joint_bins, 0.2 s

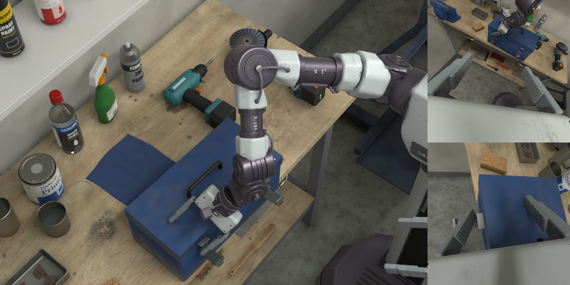R joints -59 139 24 112 -44 -38 -37, 579 -421 156, 59 -38 -71, -1 -89 46, 104. L joints 83 50 -45 139 -63 8 -65, 414 33 402, 25 -82 -52, -96 -29 -1, 104. Torso joints 841. Camera 1143 191 1722, -43 -39 -82, -64 77 -3

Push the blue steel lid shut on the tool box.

134 133 131 134 119 131 139 255 128 129 128 128 128 128 128 255 128
